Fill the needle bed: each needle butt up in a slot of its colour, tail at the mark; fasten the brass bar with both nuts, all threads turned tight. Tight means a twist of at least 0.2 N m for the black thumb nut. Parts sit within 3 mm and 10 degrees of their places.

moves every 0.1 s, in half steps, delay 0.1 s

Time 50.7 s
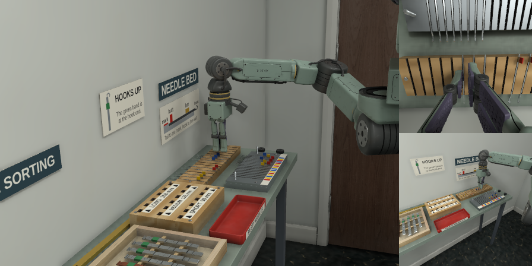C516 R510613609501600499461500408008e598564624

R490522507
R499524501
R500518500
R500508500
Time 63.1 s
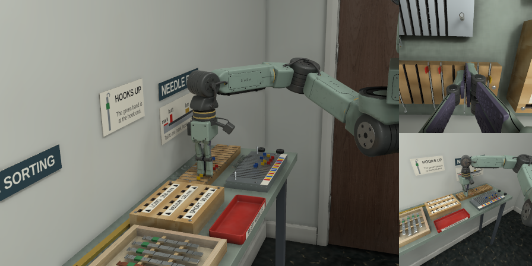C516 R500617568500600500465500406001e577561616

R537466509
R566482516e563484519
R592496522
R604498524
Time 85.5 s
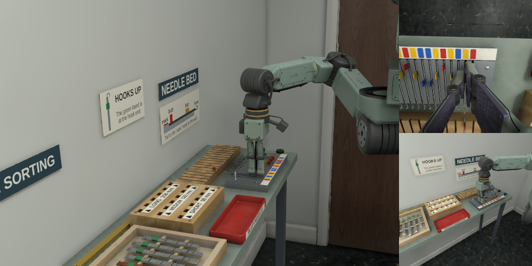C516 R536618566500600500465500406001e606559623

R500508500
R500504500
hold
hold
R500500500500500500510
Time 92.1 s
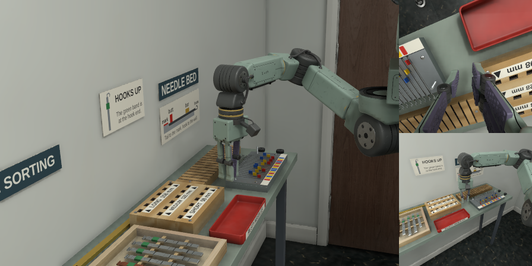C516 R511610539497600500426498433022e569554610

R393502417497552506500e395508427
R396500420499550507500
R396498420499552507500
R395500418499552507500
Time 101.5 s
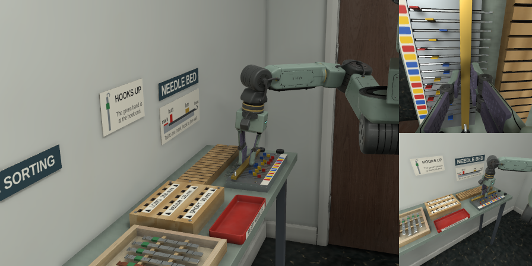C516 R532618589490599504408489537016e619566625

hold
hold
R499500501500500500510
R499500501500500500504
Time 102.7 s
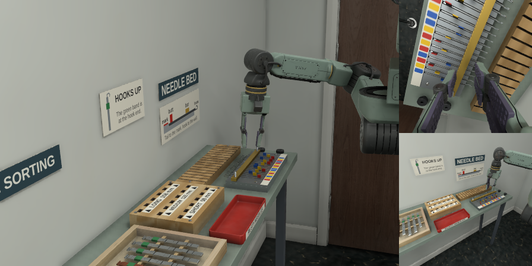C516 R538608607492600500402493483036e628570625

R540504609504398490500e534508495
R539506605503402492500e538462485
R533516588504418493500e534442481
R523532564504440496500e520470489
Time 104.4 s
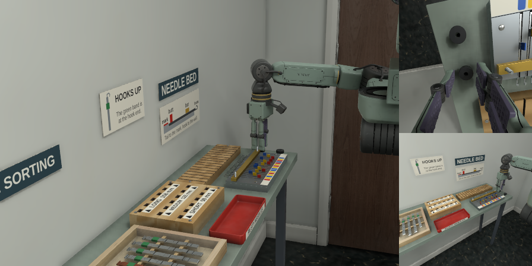C516 R547621633500600500447500415036e637570623

R500512500500500500464
hold
hold
hold
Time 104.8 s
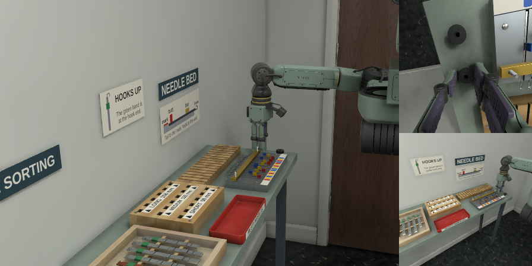C516 R547623633500600500447500415024e637571623

hold
hold
hold
hold
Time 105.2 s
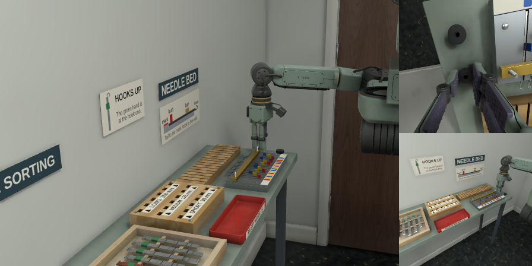C516 R547623633500600500447500415023e637571623

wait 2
R500482500
R500464497
R496444487500496500500
R490438473500490500500
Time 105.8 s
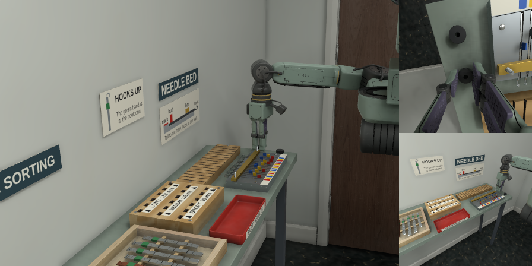C516 R547618632500600500447500415023e636568622

R482454447500480500500
R477480430500476500500
R478494438500478500500
R488500459499486499500
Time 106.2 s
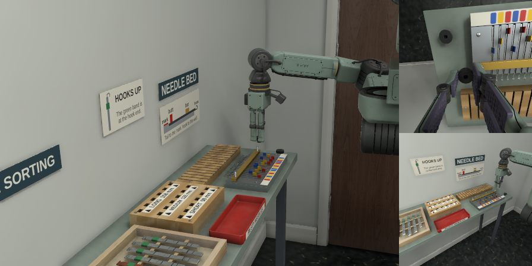C516 R543610621500600501460501408023e632564623

R495500480
hold
hold
R500500500
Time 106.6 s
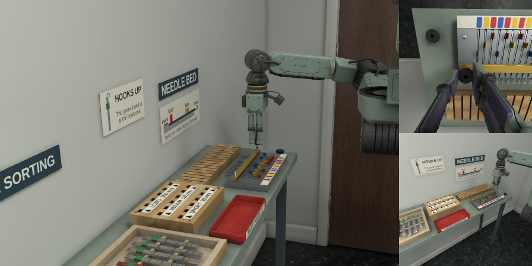C516 R542610617500600500464500407023e631564623

hold
R500502500500498500500
R500504503
R500506503
R500508500
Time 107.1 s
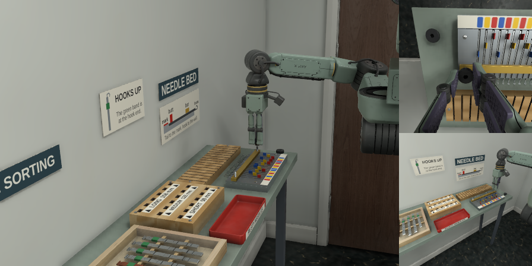C516 R542611618500600500464500407023e631565623

R500510500
R500512500
R500512500
R500512500
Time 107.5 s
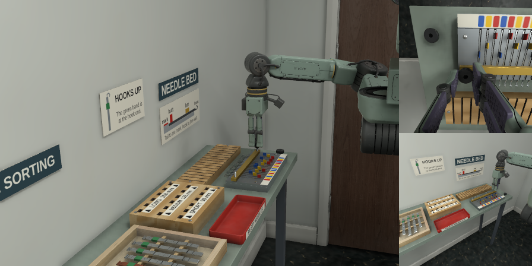C516 R542613618500600500465500406023e631566623

hold
hold
hold
R500500500500548500500
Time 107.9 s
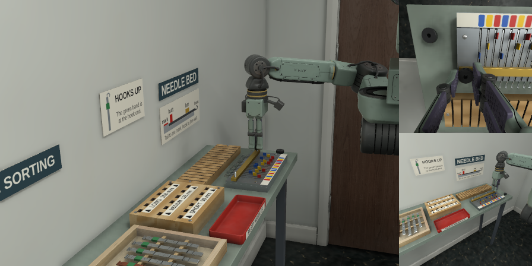C516 R542614617500600500465500406023e631567623

R500500500500596500500
R500500500500616500500
R500500500500614500500e507460487
R500500500500616500500
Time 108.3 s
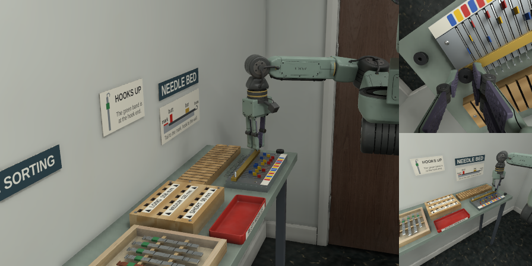C516 R542614617500600500411500455023e632560621

R500500500500618500500
R499500501500616500500e501486496
R499500501500620500500e501494499
R499500501500618500500e500500500
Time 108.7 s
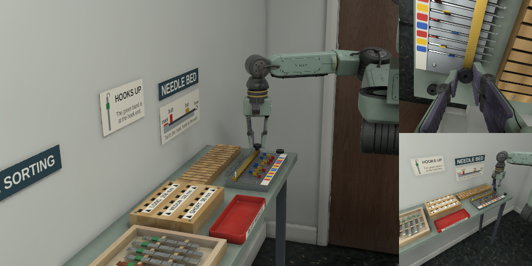C516 R542614617500600500407500537023e633556620

R499500501500618500500e500502500
R499500501500618500500e499496499
R499500501500618500500e499504501
R499500501500620500500
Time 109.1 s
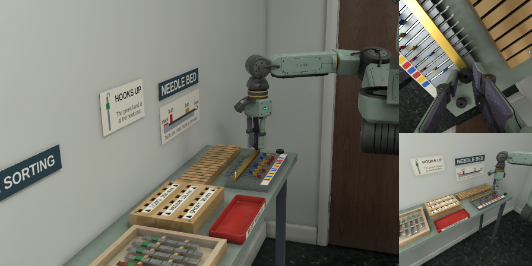C516 R543614617500600500468500595023e633555620

R497500503500616500500e497506503
R497500503500618500500e497504503
R497500503500618500500e497496500
R499500504500616500500e500500500
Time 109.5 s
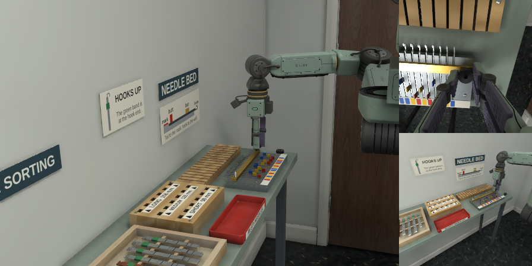C516 R542614617500600500550500587023e633555620

R500500503500616500500e500502500
R500500503500618500500e500508503
R500500503500620500500
R500500503500618500500e500500500
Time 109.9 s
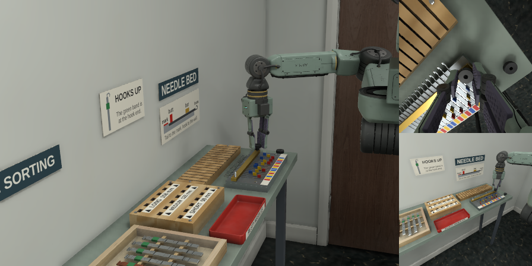C516 R542614617500600499598500520023e633554619

R500500503500616500500e500502500
R500500503500620500500e499512504
R500500503501618499500e499504501
R500500503501616499500
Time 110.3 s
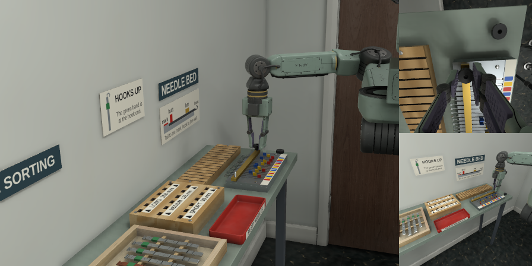C516 R542614617500600500580500440023e633556620

R501500501500608500510
R501500501500572500508
hold
hold
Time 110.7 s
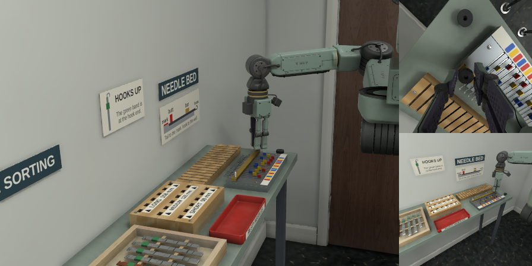C516 R542614618500600500539500408031e633551618

hold
hold
R500500500500452500500
R500500500500402500500
R500500500500380500500e498546518
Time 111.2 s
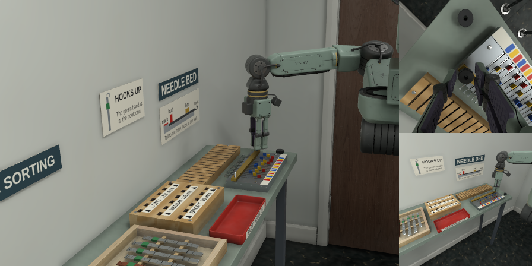C516 R542614617500600500559500419031e633554619

R500500500500380500500
R500500500500378500500
R500500500500380500500
R500500500500380500500
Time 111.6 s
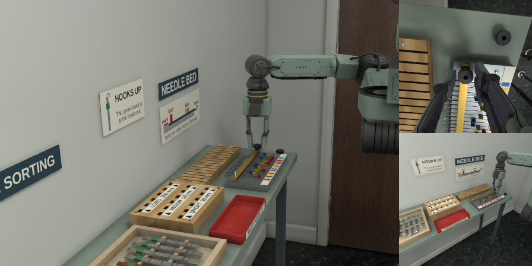C516 R542614618500600500600500493031e632562622

R499500501501380501500
R500500500501376501500
R500500500500376500500e499506501
R500500500501378499500
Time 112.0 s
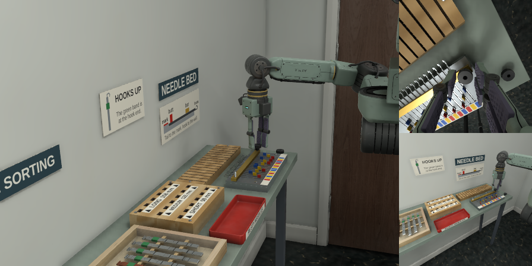C516 R542614618499600500569501572031e632567623

R500500500501380499500e499504501
R500500500500378500500e501494499
R500500500500378500500
R500500500500378500500e500512503
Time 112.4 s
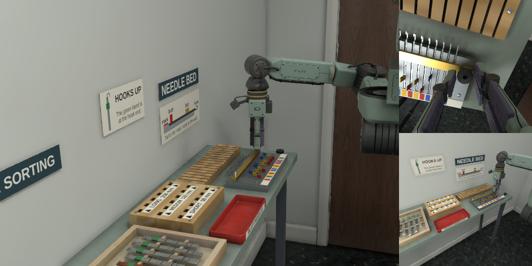C516 R542614618500600500489500599031e631567623

R500502500500378500500e501496499
R501500501500380500500
R500498500500378500500e501506501
R499500499500378500500e501494499
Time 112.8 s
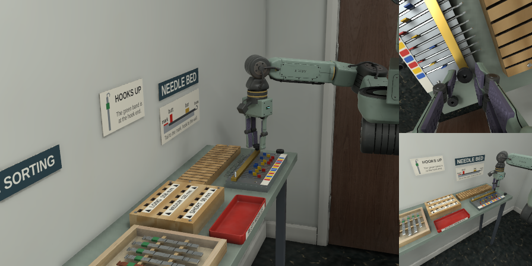C516 R542614618500600500423500564031e632568623

R500502500500380500500
R500500500500378500500e500500500
R500500500500378500500e501494499
R500500500500380500500
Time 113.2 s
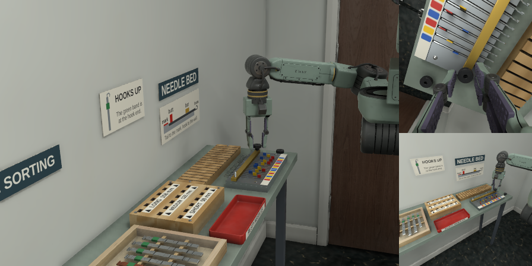C516 R542614618500600500405500470031e632567623

R500500500500380500500e497510503
R500500500500378500500e501494499
R501500501500386500469
R500500500500428500500
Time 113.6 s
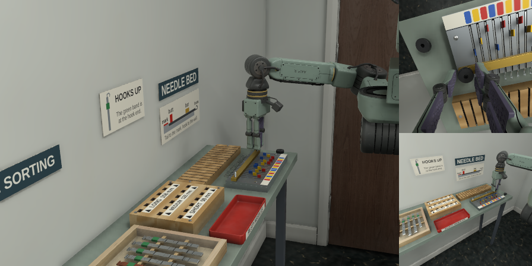C516 R542614618500600500452500412031e631568624

hold
hold
R501500501
hold
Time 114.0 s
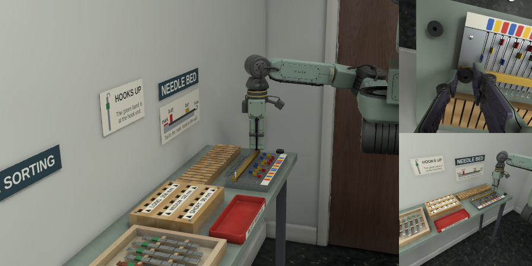C516 R542614617500600500482499402024e631569624

hold
hold
R501500501501548499500
R501500501501596499500e504470493
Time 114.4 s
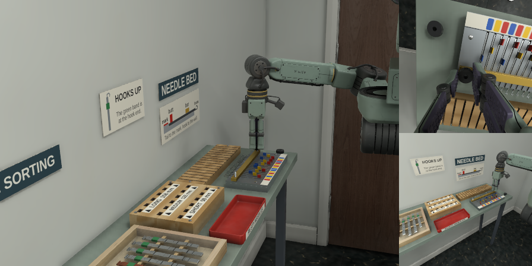C516 R542614617500600499479499402023e631569624

R501502501500620500500
R501502501500624500500
R501502501500622500500e504458487
R500502500500624500500
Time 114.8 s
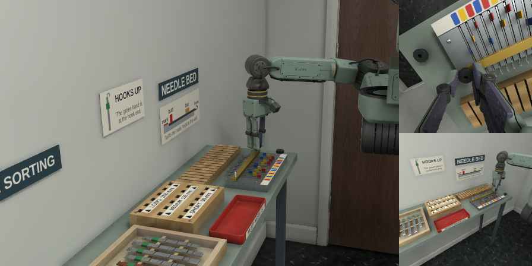C516 R542614618500600500413499451023e633561622

R500502500501622499500
R499500501500620500500e500468489
R499500501500620500500e500492497
R499500501500622500500e500500500
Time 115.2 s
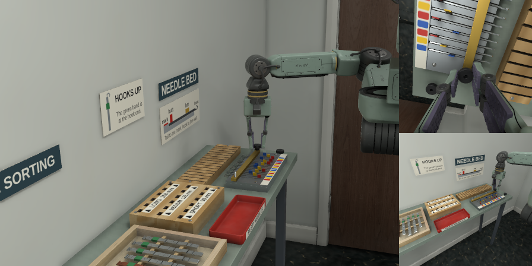C516 R542614617500600500407500536023e633555620

R499500501500620500500e500506503
R499500501500620500500
R499500501500622500500e499504501
R500500503500620500500e497500500
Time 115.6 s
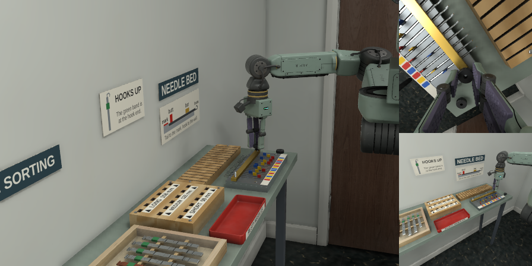C516 R543614617500600500467500594023e633555619

R500500503500622500500e497508503
R500500503500622500500e497500500
R500500503500622500500e499498499
R500500503500624500500e497500500
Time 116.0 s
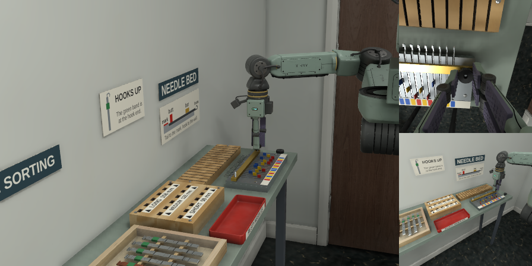C516 R542615617500600500551500586023e633555620

R500500503500622500500e499496499
R500500503500622500500e499502501
R500500503500622500500e499498499
R500500503500622500500e499506501
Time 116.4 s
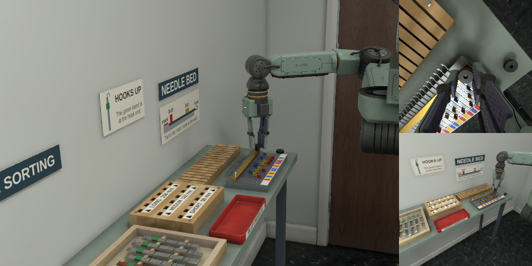C516 R542615617500600500599500515023e633555620

R501500504500622500500e499496499
R501500504500622500500e500506503
R501500504500620500500e500500500
R500500503501614499510
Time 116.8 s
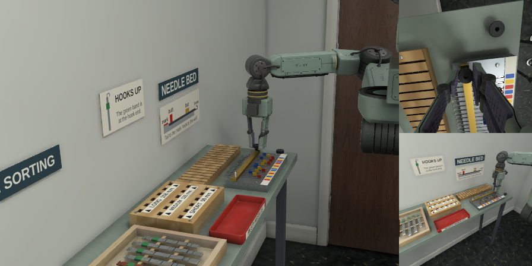C516 R542615617499600500575500434023e633556620

R501500501501574499508
R501500501500530500500
hold
hold
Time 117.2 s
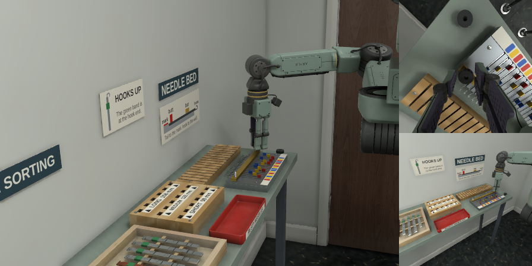C516 R543615618500600500539500408031e633553619

hold
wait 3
R499500499
hold
hold
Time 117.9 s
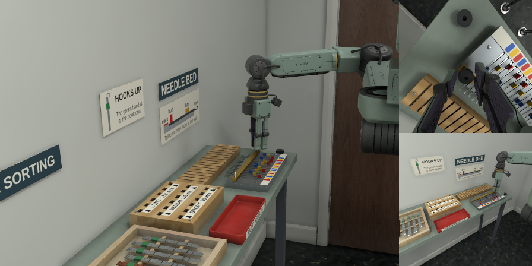C516 R542615618500600500540500408031e633553619

hold
R500500500500452500500
R500500500500402500500
R500500500500378500500
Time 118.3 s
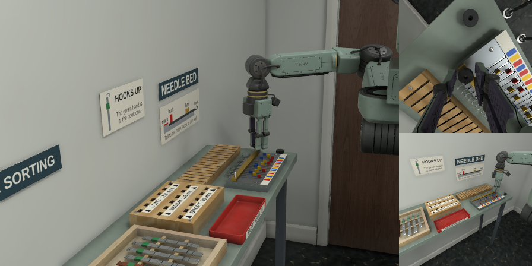C516 R542615617500600500567500426031e633556620

R500500500500378500500e496546516
R500500500500376500500
R501502501500380500500
R500500500500378500500
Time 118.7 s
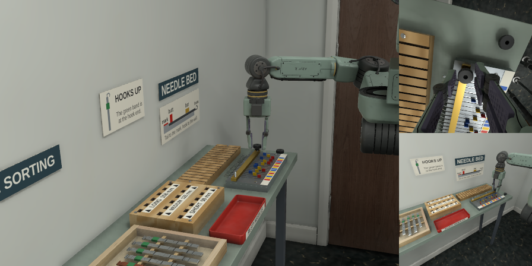C516 R542615617500600499600500505031e632564623

R500500500500380500500
R500500500501378501500e496518504
R500500500501380501500e501496499
R500500500500380500500
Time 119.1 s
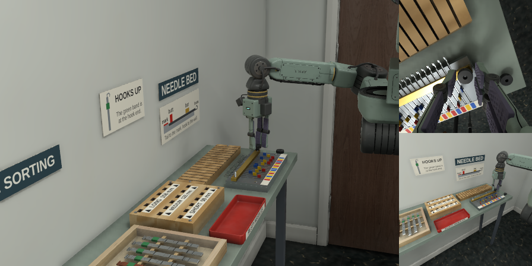C516 R542615617500600500560500580031e632568623

R500500500500380500500e500500500
R500500500500378500500e501494499
R500500500500378500500
R500500500500380500500e500498500
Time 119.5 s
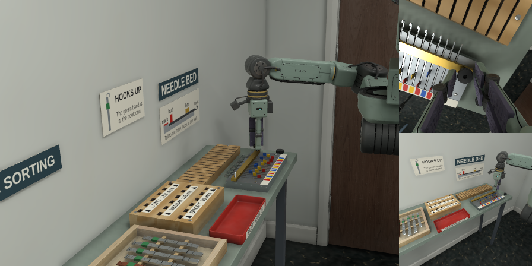C516 R542614617500600500477500597031e631568624

R500502500500380500500e501496499
R500500500501378501500
R500500500500378500500e503500500
R500500500500378500500e501492499
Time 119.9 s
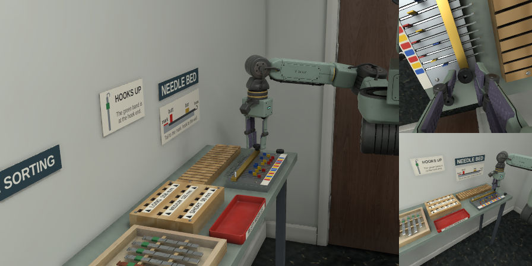C516 R542615617500600500411500545031e631568624

R500500500500378500500
R500500500500380500500e501496499
R500500500500378500500
R500500500500378500500e500512503
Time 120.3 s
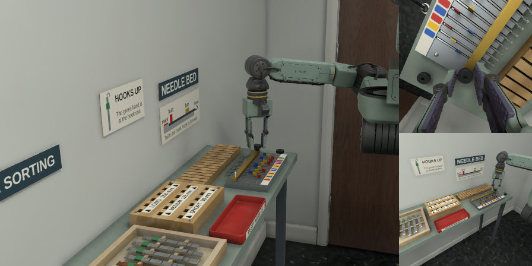C516 R542615617500600500409500459031e632568623

R500500500500380500500e500498500
R500500500500380500500e501492499
R500500500500386500469
R500500500500428500500
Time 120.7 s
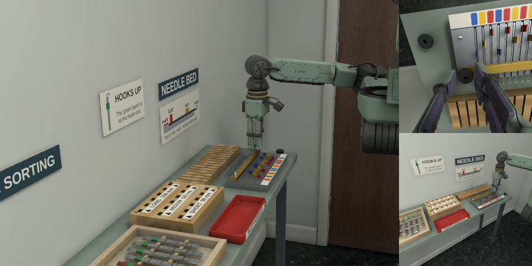C516 R542615617500600500471500404031e631569624

R500500500500472500500
R500500500
hold
hold
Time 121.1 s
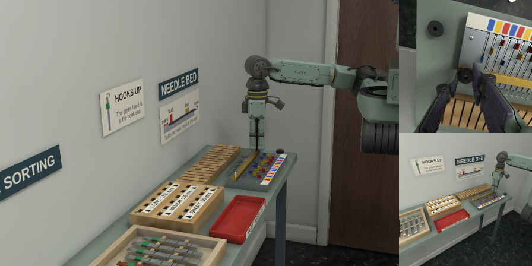C516 R542615617500600500483500401023e631570624

hold
hold
R500500500500548500500
R500500500500598500500
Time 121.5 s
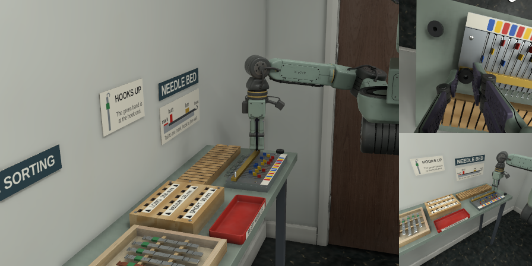C516 R542615617500600500471500404023e631569624

R500500500500620500500
R500500500500622500500e506460489
R500500500500620500500
R500500500500622500500
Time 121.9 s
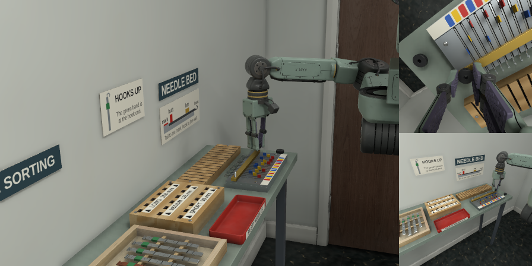C516 R542615617500600500408500460023e633562622

R500500500500622500500
R499500501500622500500
R499500501500620500500e500482494
R499500501500622500500e500490497
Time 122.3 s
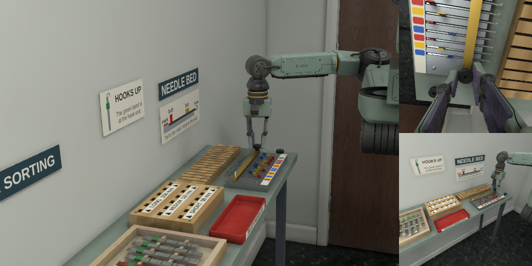C516 R542615617500600500411500545023e633555620

R499500501500622500500e497506503
R499500501500620500500e499502501
R499500501500620500500e499502501
R500500503500622500500e499502501
